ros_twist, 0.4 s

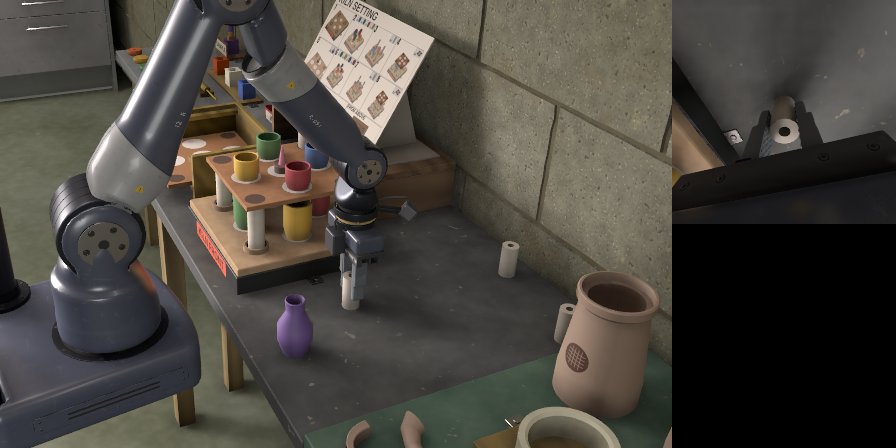R 438 -68 37, 0 0 -100, -15 -99 0, 28. Base. Camera -187 -949 760, 48 72 -49, 84 -54 3

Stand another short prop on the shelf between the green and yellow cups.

twist: {linear: {x: 0.000, y: 0.001, z: 0.052}, angular: {x: 0.00, y: 0.00, z: 0.00}}
gripper: {position: 0.024}
cmd_vel: {linear: {x: 0.000, y: 0.000}, angular: {z: 0.000}}
